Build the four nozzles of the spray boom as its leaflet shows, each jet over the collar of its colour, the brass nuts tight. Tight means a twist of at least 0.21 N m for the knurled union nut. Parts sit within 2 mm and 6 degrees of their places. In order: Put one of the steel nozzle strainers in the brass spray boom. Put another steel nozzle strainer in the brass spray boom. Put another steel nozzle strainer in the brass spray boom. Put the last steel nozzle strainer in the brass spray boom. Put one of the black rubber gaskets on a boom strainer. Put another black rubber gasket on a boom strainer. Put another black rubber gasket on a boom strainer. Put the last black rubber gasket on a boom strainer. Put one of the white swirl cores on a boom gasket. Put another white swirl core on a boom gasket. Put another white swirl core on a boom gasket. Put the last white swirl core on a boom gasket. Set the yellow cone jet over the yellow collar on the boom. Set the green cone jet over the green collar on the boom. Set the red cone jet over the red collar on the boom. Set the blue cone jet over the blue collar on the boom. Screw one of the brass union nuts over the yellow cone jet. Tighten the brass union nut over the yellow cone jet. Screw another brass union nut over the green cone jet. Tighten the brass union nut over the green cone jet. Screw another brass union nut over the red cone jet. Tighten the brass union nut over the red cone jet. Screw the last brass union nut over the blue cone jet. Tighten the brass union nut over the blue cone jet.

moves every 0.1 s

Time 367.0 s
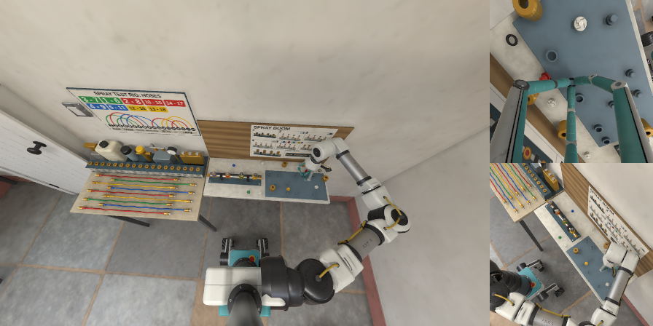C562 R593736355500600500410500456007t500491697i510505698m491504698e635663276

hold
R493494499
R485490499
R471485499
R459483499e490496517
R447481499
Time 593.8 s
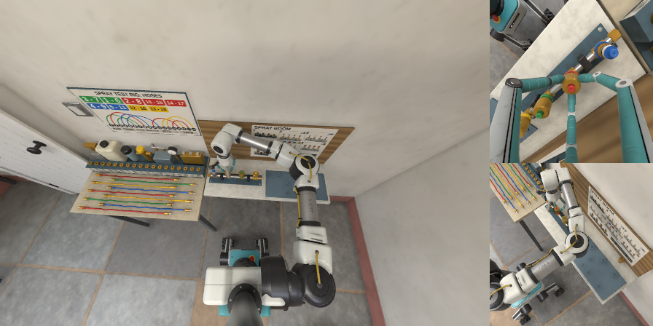C562 R478722353500600500488500599026t500480698i517509699m484510699e563653325

R499498499500572500500i479490492m519488492
R498498499500572499500
R498498499500572499500e499496500
R499498499500572500500
R499498499500572500500
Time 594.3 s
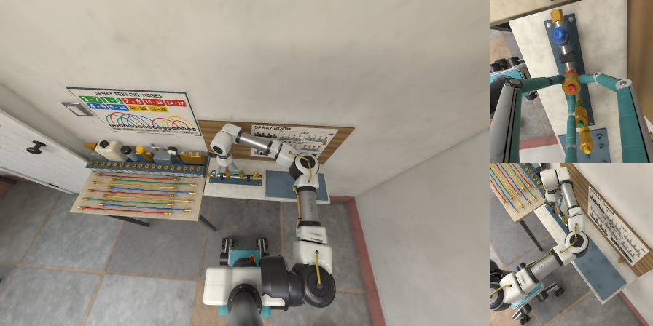C562 R478722353500600500580500561026t500481698i517510699m483510699e563652325

R499498499500572500500
R499498499500572500500
R499498499500572500500
R499498499500572500500
R499498499500572500500
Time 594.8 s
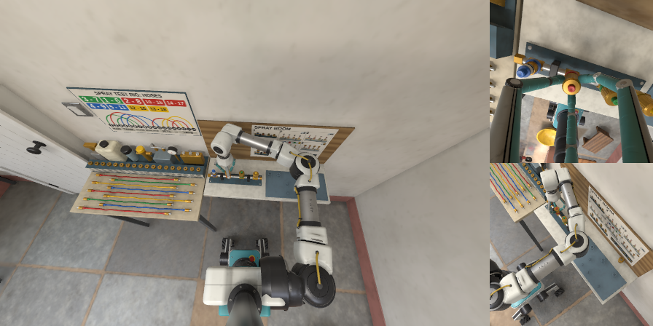C562 R478722353500600500593500462026t500481698i517510699m483510699e563651325

R499498499500572500500
R499498499500572500500
R499498499500572500500
R499498499500572499500
R499498499500571499500
